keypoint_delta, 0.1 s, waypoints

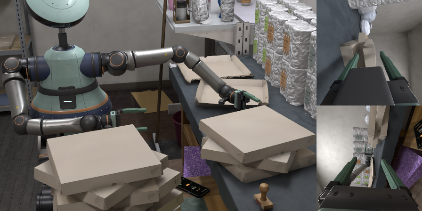R -84 873 1898, 99 1 13, -1 100 0, 76. L 407 879 1998, 49 1 -87, 0 -100 -1, 66. Camera 979, -1 39 92, 100 3 0

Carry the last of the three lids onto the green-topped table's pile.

R500500500 L514500471501500500501500500
